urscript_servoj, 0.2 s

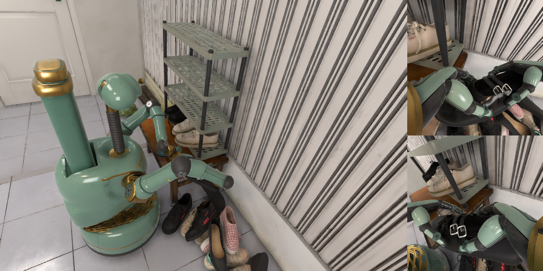R joints 145 20 -13 89 -138 71 137, 379 -162 379, -51 62 -59, 86 43 -30, 60, tips 12 2 105, 17 74 105, 2 75 105. L joints 130 2 72 119 64 60 4, 356 -119 374, 19 -77 -61, -85 -44 29, 66, tips 13 -1 105, 18 -77 106, 3 -82 105. Torso joints 15. Camera -5 -727 1150, 42 66 -62, 88 -47 9
servoj([2.5310, 0.3418, -0.2217, 1.5548, -2.4051, 1.2462, 2.3868]) # right
rq_move(66) # right
set_thumb([0.012, 0.002, 0.105]) # right
set_index([0.017, 0.074, 0.105]) # right
set_middle([0.002, 0.075, 0.105]) # right
servoj([2.2680, 0.0293, 1.2609, 2.0713, 1.1226, 1.0387, 0.0767]) # left
rq_move(47) # left
set_thumb([0.013, -0.001, 0.105]) # left
set_index([0.018, -0.077, 0.106]) # left
set_middle([0.003, -0.082, 0.105]) # left
set_torso([0.015])

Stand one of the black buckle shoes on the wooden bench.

servoj([2.5321, 0.3431, -0.2224, 1.5536, -2.4053, 1.2490, 2.3875]) # right
rq_move(60) # right
set_thumb([0.012, 0.001, 0.105]) # right
set_index([0.017, 0.076, 0.105]) # right
set_middle([0.003, 0.076, 0.105]) # right
servoj([2.2675, 0.0286, 1.2604, 2.0700, 1.1248, 1.0394, 0.0766]) # left
rq_move(95) # left
set_thumb([0.016, -0.047, 0.095]) # left
set_index([0.017, -0.048, 0.103]) # left
set_middle([0.003, -0.064, 0.103]) # left
